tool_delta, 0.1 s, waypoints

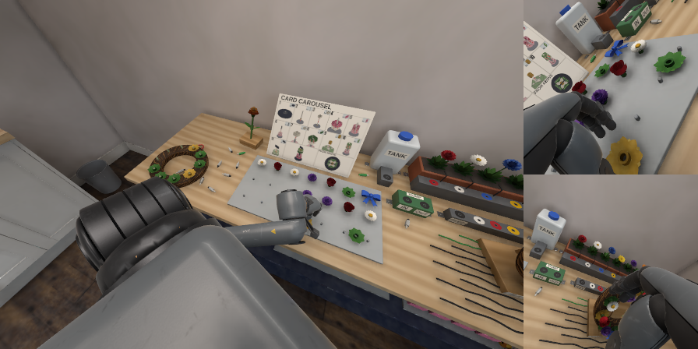R 552 229 35, 0 100 0, 71 0 71, 96, tips 17 -13 122, 29 106 123, 6 107 125, -18 107 121. L 166 598 293, 0 100 -1, -75 0 -66, 63, tips 16 -7 124, 27 -86 125, 6 -87 125, -13 -40 67. Base. Head 45 50. Camera 648, 0 76 64, 100 0 0

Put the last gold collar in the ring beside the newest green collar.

R500500500t500500500 L500500505500500500499t500499500i500501500m500500500r500500500 B500500500 E500500
